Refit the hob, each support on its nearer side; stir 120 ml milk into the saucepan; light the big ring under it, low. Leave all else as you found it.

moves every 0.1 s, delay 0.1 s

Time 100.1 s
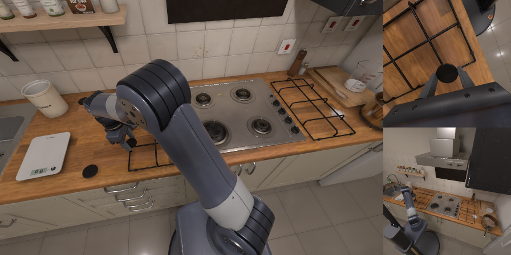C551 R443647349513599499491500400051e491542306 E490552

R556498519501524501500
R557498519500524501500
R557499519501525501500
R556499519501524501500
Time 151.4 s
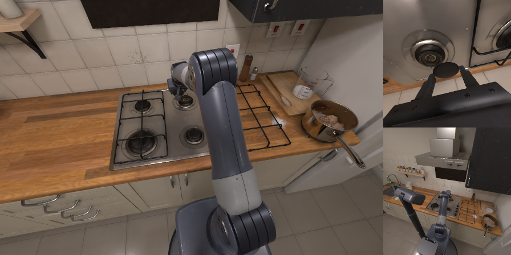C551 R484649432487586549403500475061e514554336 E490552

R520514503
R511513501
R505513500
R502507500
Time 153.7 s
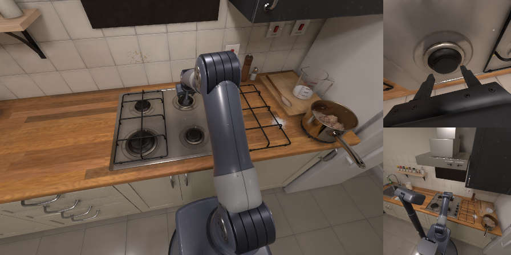C551 R493654433488587547403500476057e518555337 E490552

R551490488492501498500
R555492487491501498500
R558493486490502498500
R559493485490502497500
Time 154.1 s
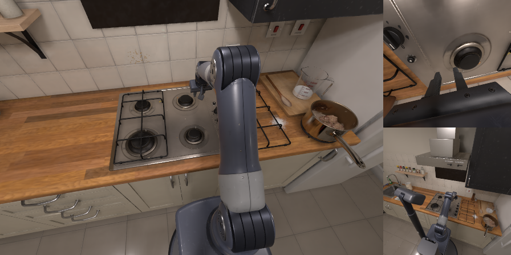C551 R516650428491593536403500477032e528551336 E490552

R557494485491502497500
R556493486491502498500
R556493486490501498500
R558494486490501498500
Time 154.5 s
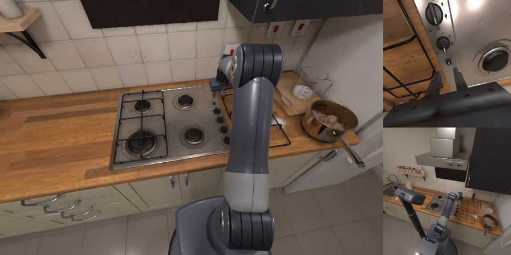C551 R537647423495597524402500480032e536550335 E490552

R558494486490502498500
R556494485491502498500
R551494486492502498500
R544494488492501498500
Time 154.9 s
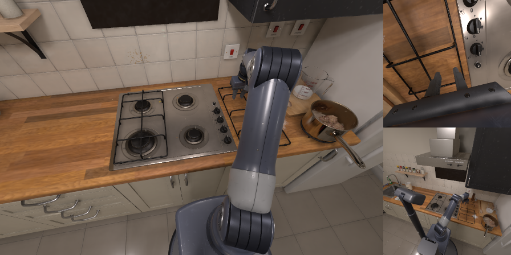C551 R565645416498600508402499482032e550554336 E490552

R534496491494501498500
R522497494496501499500
R511498496
hold
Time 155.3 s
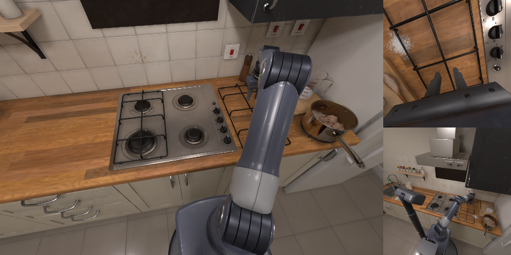C551 R579643413500600500401500484032e554557338 E490552

R500499499
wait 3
R499499499
hold
R499499499
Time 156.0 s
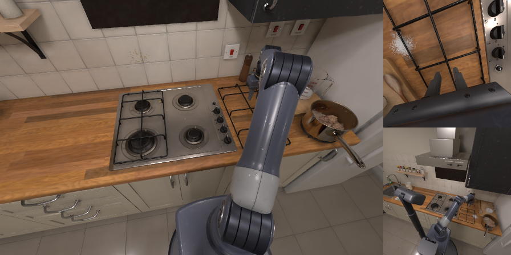C551 R579643413500600500401500484032e554557338 E490552

hold
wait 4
R499508500500499500500
R498516501
R498522501500499500500
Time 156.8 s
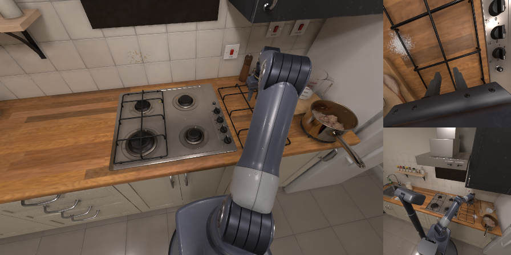C551 R578647413500600500401500483032e554558339 E490552

R498524500
R498522500500499500500
R499519500
R500516499
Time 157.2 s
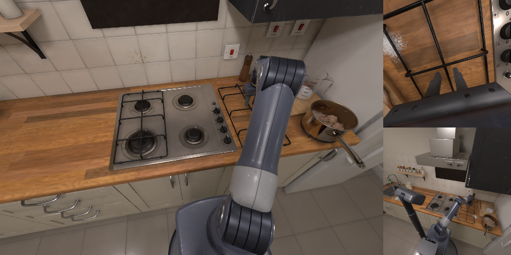C551 R578656414500600499402500482032e555562341 E490552

R500513498
R500507499
hold
hold
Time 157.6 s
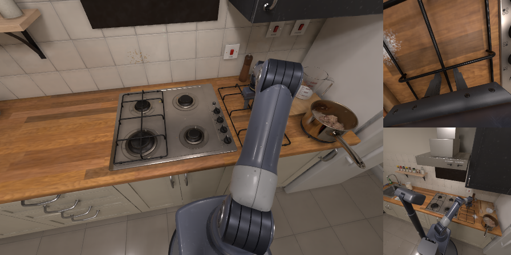C551 R578661414500600500402500482032e555564343 E490552

R500498499500500500468
hold
R500499499
hold
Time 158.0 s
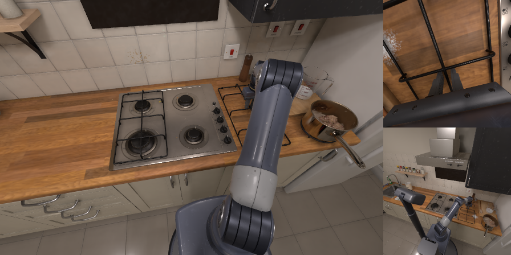C551 R578660414500600499402500482016e555564343 E490552

hold
hold
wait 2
R499489499
R499477499
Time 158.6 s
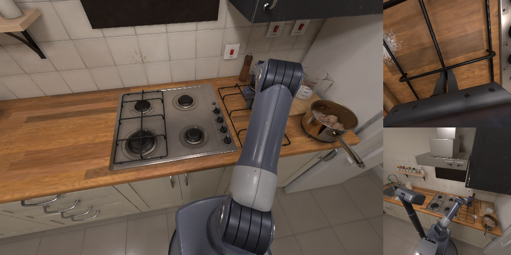C551 R577659414500600499402500482006e555563342 E490552

R496461499
R489456497
R470470495
R451488493500501499500
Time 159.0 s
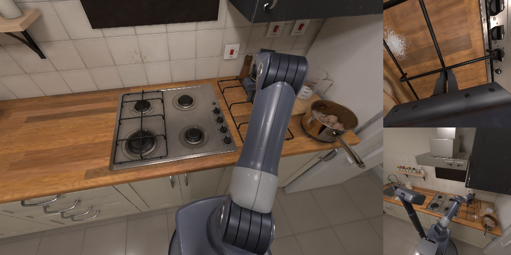C551 R574645413500600500402500482006e553558339 E490552

R441498493
R439498494500501500500
R441497495
R441497495
